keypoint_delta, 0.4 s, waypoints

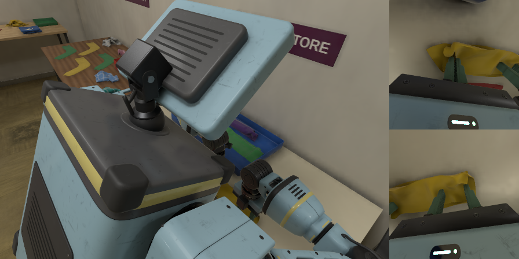R 195 699 421, 1 100 0, 58 -1 -82, 44. L 101 694 551, 8 99 -12, 56 -15 -82, 3. Base. Camera 714, 1 62 79, 100 -2 0

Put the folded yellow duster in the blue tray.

R502489495500502501505500494 L500500500503500496498501504 B500500500
